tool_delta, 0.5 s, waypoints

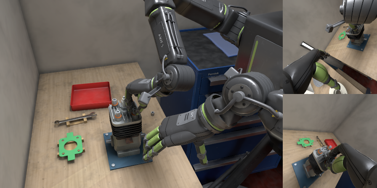R -24 503 632, -16 98 14, -72 -21 66, 6, tips 16 35 124, 24 54 125, 6 57 125, -10 41 65, -21 39 58. L 75 430 381, 0 100 0, 96 0 -28, 96, tips 15 12 123, 21 -106 124, 4 -106 125, -13 -107 122, -28 -104 102. Base. Camera 706, 0 57 82, 100 0 0

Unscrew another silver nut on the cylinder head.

R498502500503525377494t499515495i498494497m499493497r499500494l501500496 L501499500500500500500 B500500500
